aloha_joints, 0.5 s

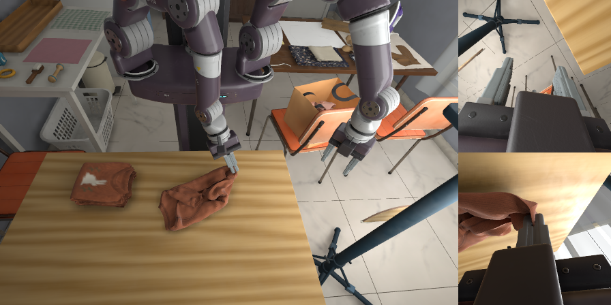R joints -52 28 49 101 1 -27 -143, 303 118 875, 31 38 -87, -29 91 29, 4. L joints 35 11 49 83 0 37 -80, 372 409 989, 1 1 -100, -71 -70 -1, 60. Torso joints 774. Base. Camera 759 20 1528, -62 11 -78, 7 99 8
[0.612, 0.185, 0.848, 1.444, 0.000, 0.653, -1.401, 0.63, -0.905, 0.485, 0.857, 1.762, 0.015, -0.472, -2.502, 0.04, 0.774, 0.000, 0.000, 0.000]

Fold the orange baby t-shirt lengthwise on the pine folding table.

[0.611, 0.185, 0.848, 1.445, 0.001, 0.654, -1.401, 0.63, -0.957, 0.614, 0.841, 1.639, 0.008, -0.442, -2.622, 0.00, 0.774, 0.000, 0.000, 0.000]
